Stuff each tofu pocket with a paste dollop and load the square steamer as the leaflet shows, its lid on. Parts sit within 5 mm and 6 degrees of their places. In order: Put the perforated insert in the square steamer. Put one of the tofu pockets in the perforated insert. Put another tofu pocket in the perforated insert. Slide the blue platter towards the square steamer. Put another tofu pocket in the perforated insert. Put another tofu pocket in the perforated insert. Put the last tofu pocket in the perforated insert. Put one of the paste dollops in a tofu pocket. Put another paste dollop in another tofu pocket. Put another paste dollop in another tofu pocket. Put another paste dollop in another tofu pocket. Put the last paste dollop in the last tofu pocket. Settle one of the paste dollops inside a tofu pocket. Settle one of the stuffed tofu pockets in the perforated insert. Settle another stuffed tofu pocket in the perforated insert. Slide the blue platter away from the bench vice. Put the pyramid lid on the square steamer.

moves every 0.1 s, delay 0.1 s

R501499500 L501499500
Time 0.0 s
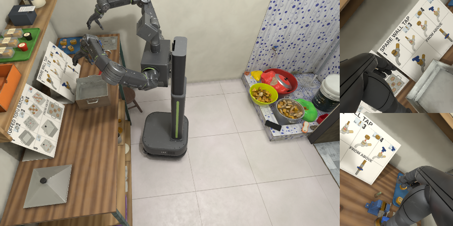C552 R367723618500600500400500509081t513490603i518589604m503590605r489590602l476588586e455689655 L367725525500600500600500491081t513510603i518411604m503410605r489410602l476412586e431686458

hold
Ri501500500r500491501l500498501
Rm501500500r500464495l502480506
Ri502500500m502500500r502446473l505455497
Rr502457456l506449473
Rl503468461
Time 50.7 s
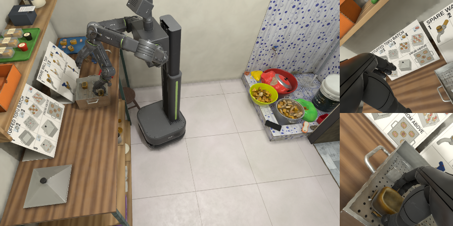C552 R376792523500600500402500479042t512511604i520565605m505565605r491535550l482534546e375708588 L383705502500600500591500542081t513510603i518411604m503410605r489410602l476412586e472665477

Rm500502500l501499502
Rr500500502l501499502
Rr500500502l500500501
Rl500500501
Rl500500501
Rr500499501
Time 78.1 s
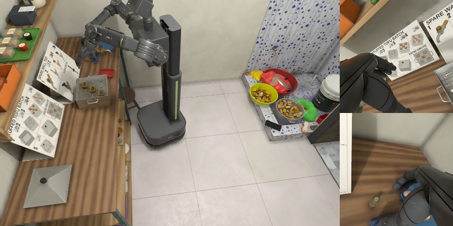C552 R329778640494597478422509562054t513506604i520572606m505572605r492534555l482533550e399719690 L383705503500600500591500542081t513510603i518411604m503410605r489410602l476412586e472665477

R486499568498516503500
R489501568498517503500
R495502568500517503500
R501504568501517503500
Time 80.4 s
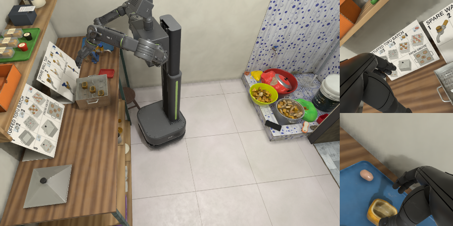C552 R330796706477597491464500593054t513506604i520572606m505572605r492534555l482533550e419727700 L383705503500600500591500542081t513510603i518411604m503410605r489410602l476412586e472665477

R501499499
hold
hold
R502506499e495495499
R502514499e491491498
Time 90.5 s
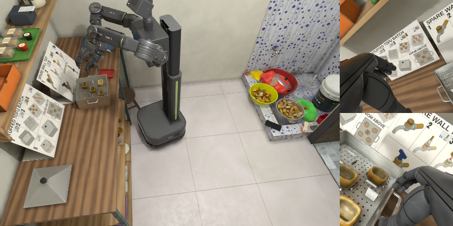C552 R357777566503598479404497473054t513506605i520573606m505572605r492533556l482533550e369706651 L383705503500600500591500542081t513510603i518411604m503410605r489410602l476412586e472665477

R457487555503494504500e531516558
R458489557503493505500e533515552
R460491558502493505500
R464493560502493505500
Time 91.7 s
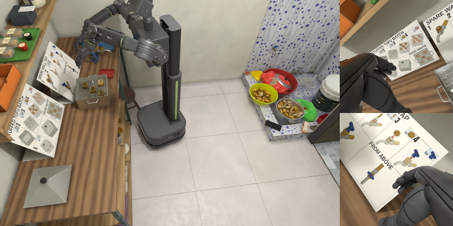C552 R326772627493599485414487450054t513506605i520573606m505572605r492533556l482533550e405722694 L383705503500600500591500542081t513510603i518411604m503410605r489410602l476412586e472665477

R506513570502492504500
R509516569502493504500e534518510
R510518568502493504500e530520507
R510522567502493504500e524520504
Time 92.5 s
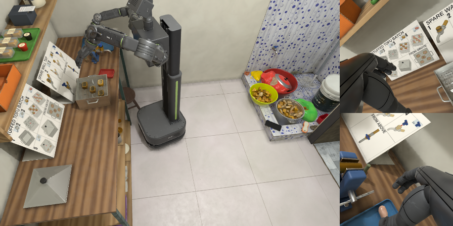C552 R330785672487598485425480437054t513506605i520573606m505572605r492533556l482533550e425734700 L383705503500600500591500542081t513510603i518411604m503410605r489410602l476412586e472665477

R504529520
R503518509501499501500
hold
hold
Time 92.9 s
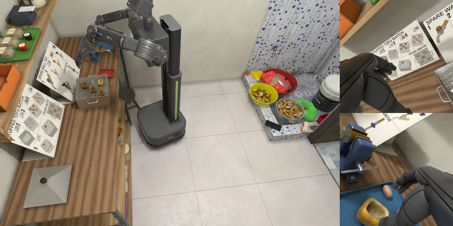C552 R331795681485598485427479435054t513506605i520573606m505572605r492533556l482533550e424738699 L383705503500600500591500542081t513510603i518411604m503410605r489410602l476412586e472665477

hold
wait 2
R501499499
R501499498
hold
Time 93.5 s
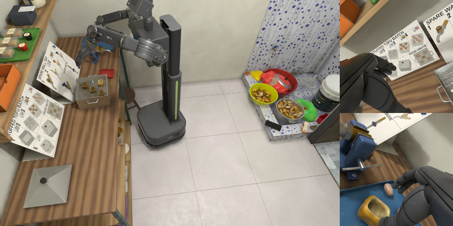C552 R331796682484598486428479434054t513506605i520573606m505572605r492533556l482533550e424738699 L383705503500600500591500542081t513510603i518411604m503410605r489410602l476412586e472665477

hold
hold
R502505499500501500500
R502513498501502500500
R502520497500503500500
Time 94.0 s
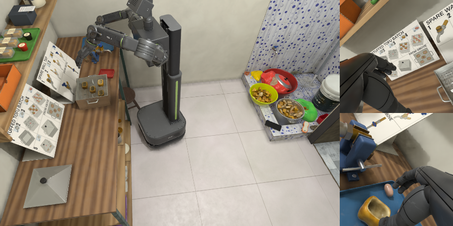C552 R331796681485598486427479434054t513506605i520573606m505572605r492533556l482533550e424738699 L383705503500600500591500542081t513510603i518411604m503410605r489410602l476412586e472665477

R502523497e489487500
R502521498e481472501
R502519499501501500500e475466500
R501513500e480476498
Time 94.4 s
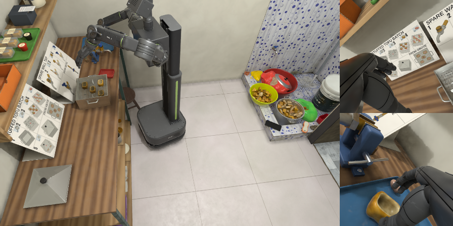C552 R332803680484598486426479436054t513506605i520573606m505572605r492533556l482533550e421735699 L383705503500600500591500542081t513510603i518411604m503410605r489410602l476412586e472665477

Re488488498
R501502500500501500500
Rt500502500i500498500m500497500
R502499499t500504500i500496500m500495500
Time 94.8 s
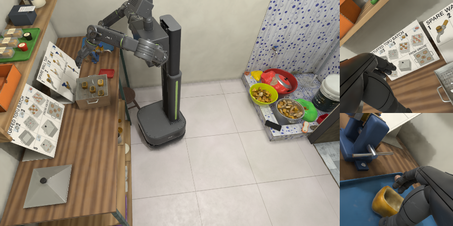C552 R331807681484598487425479437054t513506605i520573606m505572605r492533556l482533550e416729698 L383705503500600500591500542081t513510603i518411604m503410605r489410602l476412586e472665477

Rt500504500m500495500
Rt500504500i500496500m500495500
Rt500504500i500495500m500495500
Rt500504500i500495500m500495500
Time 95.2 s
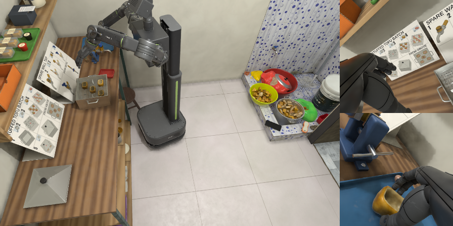C552 R332807680484598487425479437045t513510605i520569606m505567606r492533556l482533550e416729698 L383705503500600500591500542081t513510603i518411604m503410605r489410602l476412586e472666477

Rt499500500i500495500m500497500
Rt500499500i500494500m500500499
Rt500501500i500499500m500499500
Rt500507499i499498499m500497499r500501499l500500499
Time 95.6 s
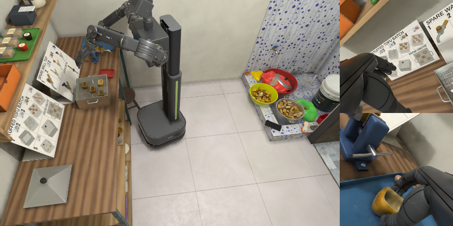C552 R332807680484598487425479437041t513510605i520563606m505564606r492533556l482533550e416729698 L383705503500600500591500542081t513510603i518411604m503410605r489410602l476412586e472666477

R501498500r500500498l500500498
R501490499m500496499r500500497
R501480499i500497500l501500498
R501465499r500500498l501500498
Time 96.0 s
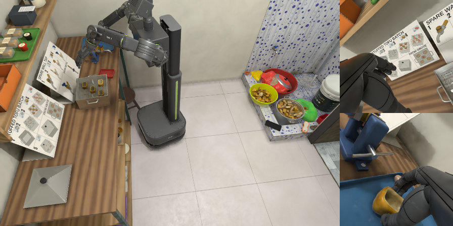C552 R332807681484598487425480437038t513512604i520563605m505563605r492533554l482533548e417729698 L383705503500600500591500542081t513510603i518411604m503410605r489410602l476412586e472666477

R501453499r500501498
R501442493
R500439484500499500500
R499446468500498500500
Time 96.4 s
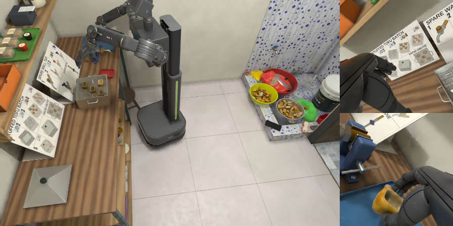C552 R332793680484598487425479437037t513512604i520562605m505562605r492534551l482533547e422726700 L383705503500600500591500542081t513510603i518411604m503410605r489410602l476412586e472666477

R497457452500496500500
R496471440500496500500t501506500i500497500m500497500r500501499l500501499
R496480433499495500500
R496485431499495500500
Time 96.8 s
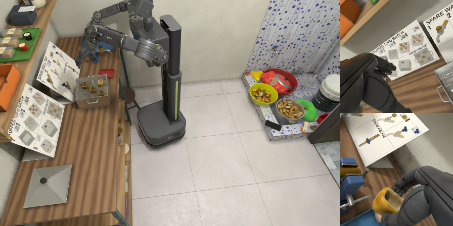C552 R330778667485598487427480435036t513513604i520562605m505562605r492534551l482533546e423721701 L383705503500600500591500542081t513510603i518411604m503410605r489410602l476412586e472666477

R497486430499495500500
R497487430499495501500
R497487429499496501500
R496487429499496501500
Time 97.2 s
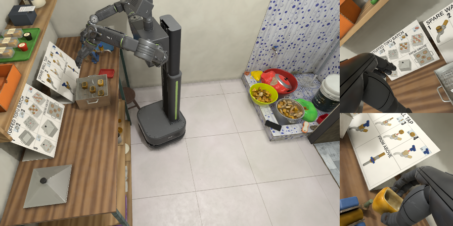C552 R329773644486598486430480431036t513513605i520561606m505561606r492535550l482534546e415720699 L383705503500600500591500542081t513510603i518411604m503410605r489410602l476412586e472665477

R496487429500496500500
R496487430500495500500
R497488430500496500500
R499489430e457500472
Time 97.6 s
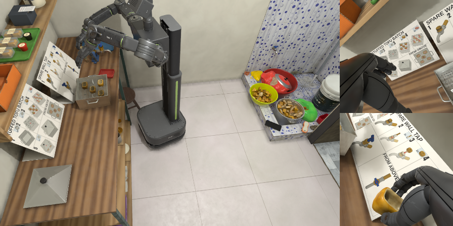C552 R327770621486598485434480428035t513514605i520561606m505561605r492535550l482534546e403721693 L383705503500600500591500542081t513510603i518411604m503410605r489410602l476412586e472665477

R502492430
R507496430499503501500
R511500430499507501500
R516504431499512501500
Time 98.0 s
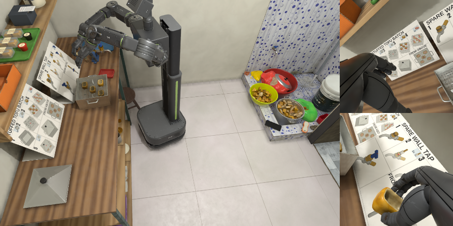C552 R326767598487598485435480427035t513514605i520561606m505561605r492535550l482534546e389721683 L383705503500600500591500542081t513510603i518411604m503410605r489410602l476412586e472665477

R519507432499514501500
R521509432499516501500e463511445
R521509432499517501500
R521510433499517500500
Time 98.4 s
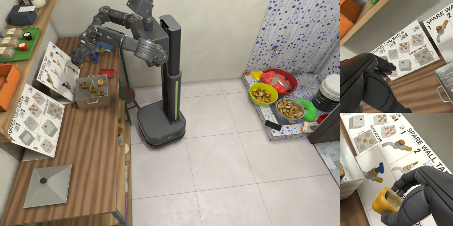C552 R331769575484598487425480437035t513514605i520561606m505561605r492535550l482534546e377724668 L383705503500600500591500542081t513510603i518411604m503410605r489410602l476412586e472665477

R521510433499517500500
R522510433499517500500e479513421
R522511432500516500500e484501415
R523511433500516500500e490487412
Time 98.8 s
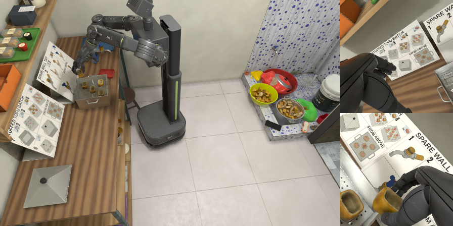C552 R337773553482598490414480453035t513514605i520561606m505561605r492535550l482534546e367729645 L383705503500600500591500542081t513510603i518411604m503410605r489410602l476412586e472665477

R522510434500516501500e498479410
R520509438500516501500e506475413
R518508443500514501500e514474418 Le498500499
R515506455500512501500e516479433
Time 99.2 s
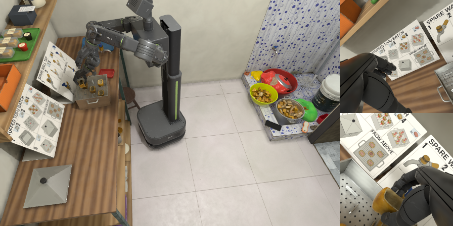C552 R344777531481598494407480469035t513514605i520561606m505561605r492535550l482534546e365724615 L383705502500600500591500542081t513510603i518411604m503410605r489410602l476412586e472665477

R511503467500508500500e517483449
R507502481500505500500e512489469
Re506496486
hold
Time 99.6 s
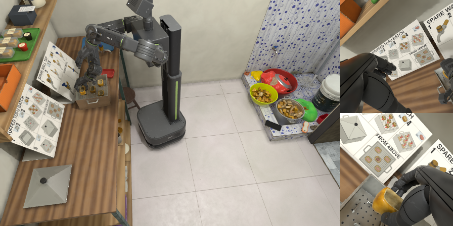C552 R348779517480598496404479480035t513514605i520561606m505561605r492535550l482534546e370718596 L383705502500600500591500542081t513510603i518411604m503410605r489410602l476412586e472665477

Rt499505499m500497499
hold
hold
hold
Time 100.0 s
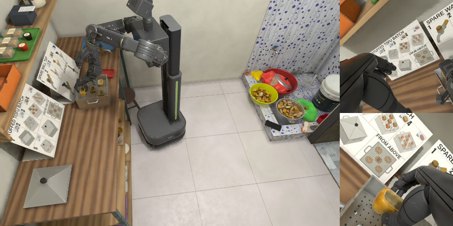C552 R348779517480598496404479481035t513514604i520561606m505561605r492535550l482534546e370717595 L383705502500600500591500542081t513510603i518411604m503410605r489410602l476412586e472666477

hold
R500500503
hold
hold
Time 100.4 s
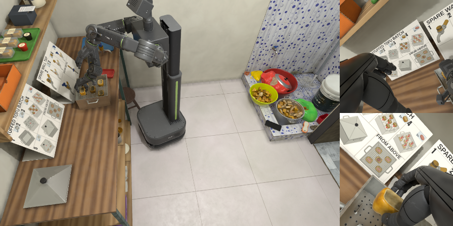C552 R348779517480598496404479480035t512514604i520561606m505561605r492535550l482534546e370717595 L383705502500600500591500542081t513510603i518411604m503410605r489410602l476412586e472666477

hold
hold
R500508501e502498496
R499517501e503500493
R499526500e504506492
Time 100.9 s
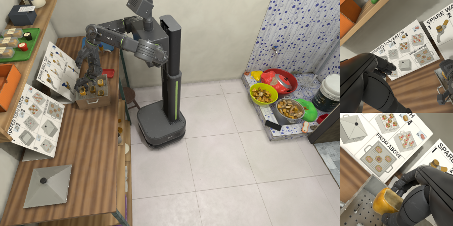C552 R348781517480598496404479480035t512514604i520561606m505561605r492535550l482534546e370717595 L383705502500600500591500542081t513510603i518411604m503410605r489410602l476412586e472666477

R500529500t501505499e504514491
R500527501e503515494
R500521501t501504500i500499500
R500513502t500501500m500499500
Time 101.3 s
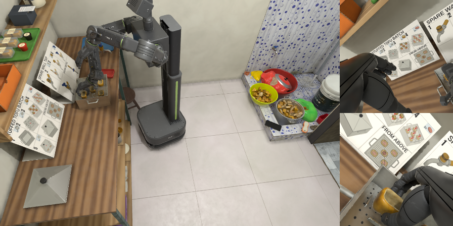C552 R347790517480598496404480480035t513514604i520561606m505561605r492535550l482534546e372720593 L383705502500600500591500542081t513510603i518411604m503410605r489410602l476412586e472665477

Rt499500500i500501500m500501500
Rt499499500m500502500
Rt499498500i500502500m500502500
Rt499496500i500503500m500502500
Rt499493500i500507500m500506500r500500501l500500501
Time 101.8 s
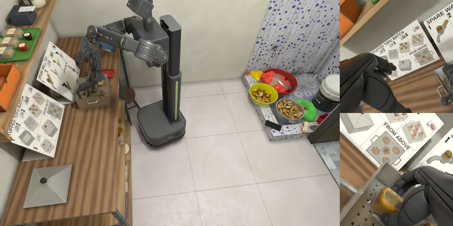C552 R347792517480598496404479481037t513513604i520563606m505563605r492535550l482534546e372722592 L383705502500600500591500542081t513510603i518411604m503410605r489410602l476412586e472666477

Rt499492500i500507500m500506500r500500502l500499502
Rt499491501i500504500l500499503
Rt500492500r500500502l500499503
Rt501500500
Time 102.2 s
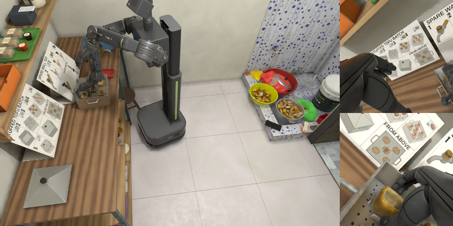C552 R347792517480598496404480481050t512507604i520570606m506569605r492535552l482533547e372722592 L383705502500600500591500542081t513510603i518411604m503410605r489410602l476412586e472666477

R501499501t501504500r500500502
hold
Rt500503500
Rr500499501
Rt500502500l500500501
hold
R500495503t500502500
R500486505
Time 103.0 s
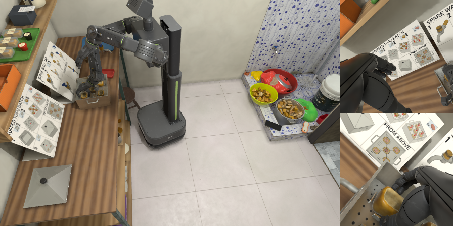C552 R347792517480598496404479480049t513508605i520570606m506570605r492534555l482532550e372722592 L383705502500600500591500542081t513510603i518411604m503410605r489410602l476412586e472666477

R498477514t500505500i500496500m500495500
R495470527500498499500t500505500
R491469542500497499500t500505500i500496500m500495500e486467541
R488471554500496498500t500504500i500494500m500495500e487460551
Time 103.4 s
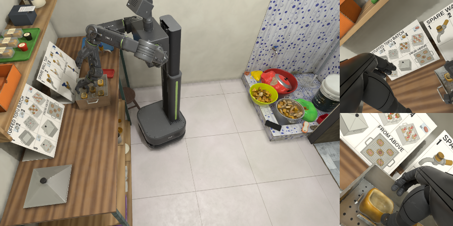C552 R346785522480598496404480479040t513513605i520566606m506565605r492534555l482533550e370718597 L383705502500600500591500542081t513510603i518411604m503410605r489410602l476412586e472666477

R487475562501496498500t499500500i500498500m500499500e490461557
R486480566501495497500t500505499i499496499m500497499r500500499l501500499e492473566
R486484568501495497500t500501500m500499500r500500501l501500500e495485572
R486487568501495497500t500502500i500497500m500498500r500500501e499494576
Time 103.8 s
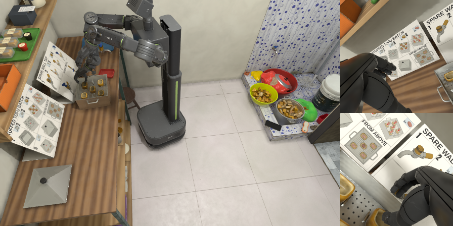C552 R342777541482598495405481474033t513517604i520562605m505562605r492534555l482533550e366706615 L383705502500600500591500542081t513510603i518411604m503410605r489410602l476412586e472665477

R485489569t500503500i500497500m500497500r500500499l500501498e505496575
R485491569501497497500t500501500i500501500m500499500r499500500l500501500e511498573
R485492569500498497500i500501500m500501500e517500573
R486493569500499497500r500500501l500500501e522506572
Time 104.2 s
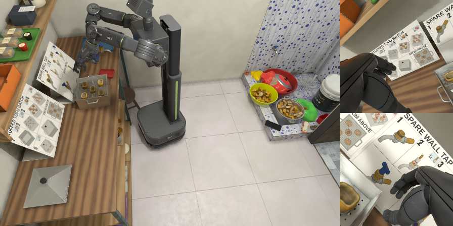C552 R337774564485599495406484470029t513519604i520560605m505560605r491534555l482533549e367704640 L383705503500600500591500542081t513510603i518411604m503410605r489410602l476412586e472665477

R486494569499500497500t500499500m500501500e527515571
R485495569498502497500e532520569
R484497569498503497500e535520562
R484498569498504497500e538516555
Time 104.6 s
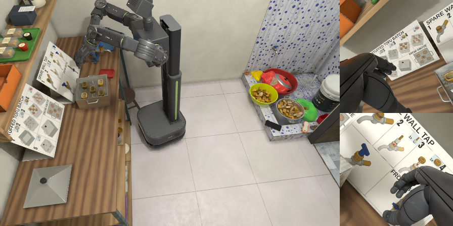C552 R332772586489599493405487471031t513518604i520561605m506561605r492534556l482533550e375708665 L383705503500600500591500542081t513510603i518411604m503410605r489410602l476412586e472665477

R485499568498504497500e539518548
R485500568497505496500e539520542
R485500568496506496500
R484501569496507497500
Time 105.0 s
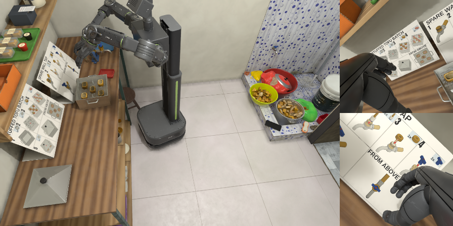C552 R327772609492599490404490475031t513517604i520561605m506561605r492534556l482533550e389714682 L383705503500600500591500542081t513510603i518411604m503410605r489410602l476412586e472666477

R485502568497507497500
R485504568497507497500
R485506567498507497500
R485508567499507498500
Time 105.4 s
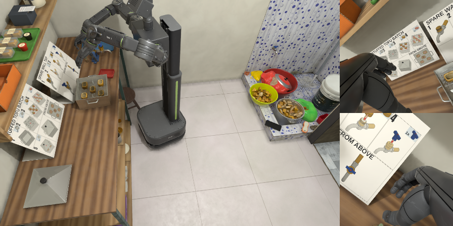C552 R322773632495599486402493483031t513517604i520561605m506561605r492534556l482533550e401720692 L383705503500600500591500542081t513510603i518411604m503410605r489410602l476412586e472665477

R486513566501507498500
R487517564503507498500
R489527559507507497500
R492537552510506497500
